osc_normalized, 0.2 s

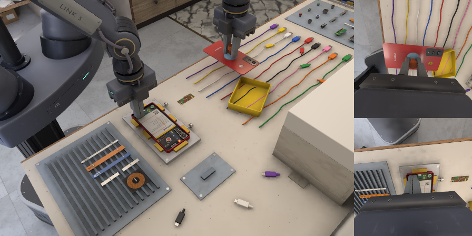R 424 -37 829, 0 0 -100, 46 89 0, 0. L 593 235 879, 0 0 -100, 89 -46 0, 18. Camera 738 -457 1372, -29 60 -75, 92 39 -5

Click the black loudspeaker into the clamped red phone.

[0.000, 0.000, 0.000, 0.000, 0.000, 0.000, 0.73, 0.000, 0.000, 0.000, 0.000, 0.000, 0.000, 0.99]
